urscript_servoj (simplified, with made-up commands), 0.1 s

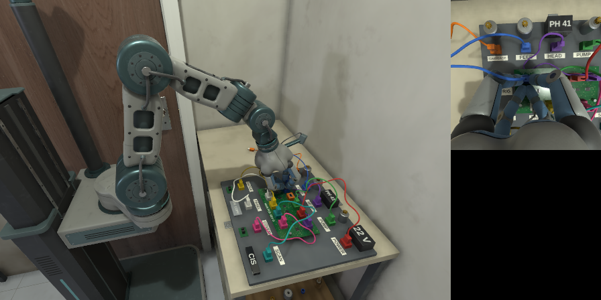R joints 51 -60 7 123 4 30 143, 560 -90 56, 34 -1 -94, -69 -68 -25, 9, tips 0 -19 157, 20 0 157, 0 9 154, -9 0 154. Torso joints 542. Base. Camera 295 -598 562, 14 82 -56, 98 -20 -5
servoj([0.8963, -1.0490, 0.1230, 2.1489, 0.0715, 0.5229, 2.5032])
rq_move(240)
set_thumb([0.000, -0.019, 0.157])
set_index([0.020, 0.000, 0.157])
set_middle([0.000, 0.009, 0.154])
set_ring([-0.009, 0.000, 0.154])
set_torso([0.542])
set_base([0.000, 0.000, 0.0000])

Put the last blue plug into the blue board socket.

servoj([0.8962, -1.0491, 0.1271, 2.1547, 0.0699, 0.5280, 2.5057])
rq_move(255)
set_thumb([0.000, -0.003, 0.149])
set_index([-0.003, 0.000, 0.144])
set_middle([0.000, -0.005, 0.145])
set_ring([0.006, 0.000, 0.145])
